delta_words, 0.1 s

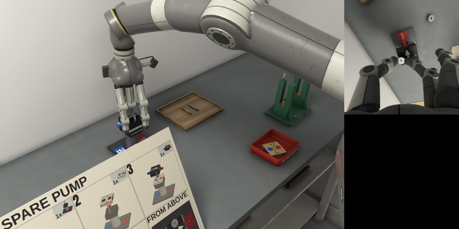R -123 655 970, 0 100 0, 37 0 -93, 15, tips 0 -21 176, 30 95 176, 0 17 178, -30 96 176. Base. Camera 803, 2 57 82, 100 -3 0

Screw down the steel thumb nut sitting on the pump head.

R down 1 cw 7 close 15t500507497i500500501m500491497r500500500 B500500500
